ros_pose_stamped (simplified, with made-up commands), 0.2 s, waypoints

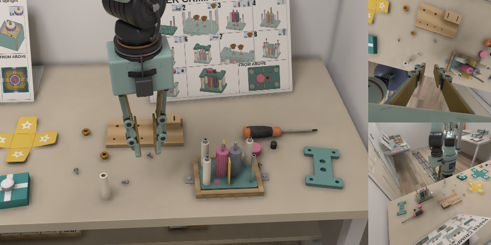R 498 -464 145, 0 -2 -100, 14 -99 2, 31. Base. Camera -322 -510 869, 77 -3 -63, -5 -100 0
pose: {position: {x: 0.4976, y: -0.4644, z: 0.1450}, orientation: {x: 0.997, y: 0.071, z: 0.001, w: 0.008}}
gripper: {position: 0.0311}
base: {forward: 0.0000, left: 0.0000, turn_left: 0.000}

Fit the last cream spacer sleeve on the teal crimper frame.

pose: {position: {x: 0.4769, y: -0.3733, z: 0.1300}, orientation: {x: 0.994, y: 0.106, z: 0.001, w: -0.002}}
base: {forward: -0.0005, left: 0.0000, turn_left: 0.000}
